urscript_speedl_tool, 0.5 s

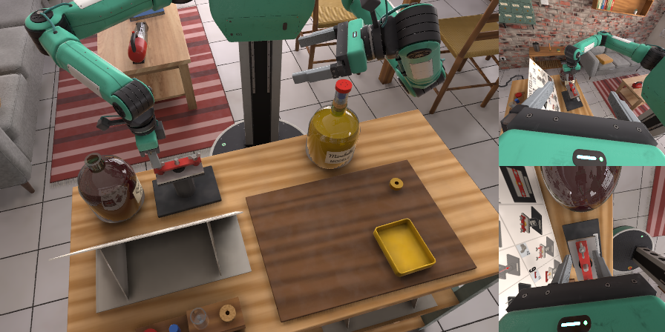R -286 768 602, -1 100 0, -28 0 96, 42. L 89 458 600, -92 36 16, 18 3 98, 110. Base. Camera 975, -3 81 59, 100 4 0

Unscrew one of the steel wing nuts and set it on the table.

speedl(in_tool([0.000, 0.003, 0.065, 0.00, 0.00, 0.02]), a=5) # right
rq_move(251) # right
speedl(in_tool([0.000, 0.000, 0.000, 0.00, 0.00, 0.00]), a=5) # left
rq_move(0) # left
set_base([0.000, 0.000, 0.000])
